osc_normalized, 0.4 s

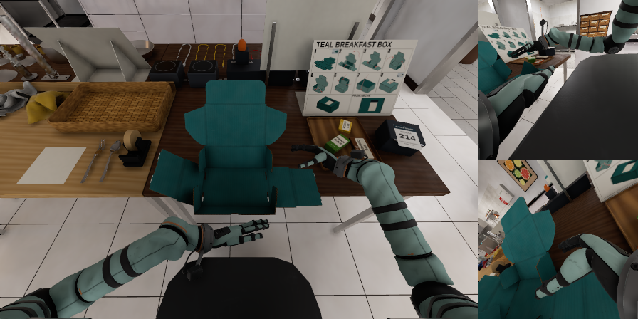R 472 -188 890, 0 98 -18, 95 -5 -30, 81, tips 13 -10 103, 18 89 104, 3 90 105. L 204 -25 828, -43 -56 -71, -70 70 -14, 25, tips 46 -87 63, 23 -121 82, 4 -129 85. Base. Head 0 47. Camera 139 -1 1350, 57 0 -82, 0 -100 0

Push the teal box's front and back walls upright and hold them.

[0.001, -0.002, -0.004, 0.005, 0.004, 0.000, -1.00, 0.000, 0.000, 0.000, 0.000, 0.000, 0.000, 0.000, 0.000, 0.000, -0.001, 0.009, -0.008, 0.000, 0.000, 0.000, 0.40, 0.000, 0.000, 0.000, 0.000, 0.000, 0.000, 0.000, 0.000, 0.000, 0.000, 0.000, 0.000, 0.000, 0.000]
